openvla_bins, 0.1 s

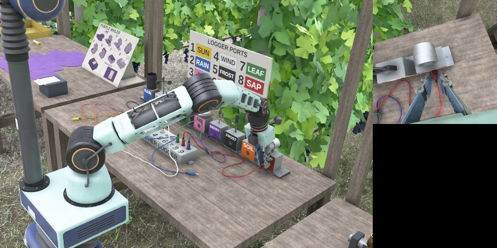R 303 146 1653, 21 75 63, 65 37 -66, 20. Base. Camera 922, 5 -89 -45

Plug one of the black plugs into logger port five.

126 123 125 126 127 127 35 128 128 128
